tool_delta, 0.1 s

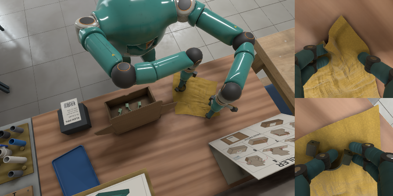R 196 846 416, 0 100 -1, 44 1 90, 19, tips 0 -18 145, 12 16 145, -12 20 147. L 325 850 265, 0 100 0, -52 0 -86, 44, tips 0 31 144, 12 -29 145, -12 -32 145. Base. Camera 1646, 1 93 36, 100 -1 0

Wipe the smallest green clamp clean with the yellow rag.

R499499501500500500503t500498500i500502501m500499500 L502500513499499499503t500503501i500499501m500500501 B500500500
